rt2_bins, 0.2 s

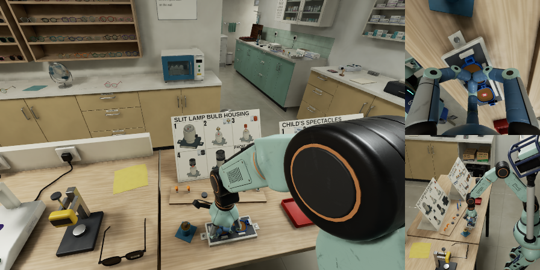R 414 176 24, 0 -1 -100, 77 -64 0, 4, tips 0 -12 130, 8 5 129, -8 5 129. Base. Camera 60 217 659, 83 6 -56, 8 -100 0

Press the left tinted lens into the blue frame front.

0 128 128 131 128 128 128 206 128 117 130 139 135 131 117 135 131 128 128 128
